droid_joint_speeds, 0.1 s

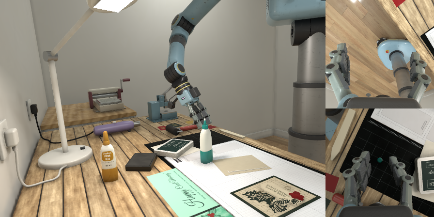R joints -45 53 101 85 -45 -91, 162 -379 56, 13 49 -86, 96 -26 0, 37. L joints 26 0 88 0 -114 0, 501 241 210, 0 0 -100, 0 -100 0, 104. Torso joints 592. Camera 983 -208 287, -91 -37 -19, -36 93 -7

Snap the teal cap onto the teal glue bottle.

[0.24, -0.33, -0.27, -0.17, -0.21, -0.19, 0.64, 0.00, 0.00, -0.01, 0.00, 0.00, 0.00, 0.00, 0.000]
